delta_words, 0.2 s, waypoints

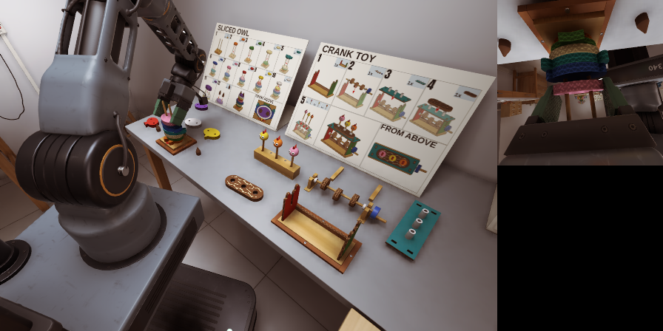R -255 375 649, -41 73 -54, 80 0 -60, 69. Base. Camera 1227, -1 67 75, 100 2 0

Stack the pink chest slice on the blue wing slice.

R right 0 tipaway 0 close 3 B500500500
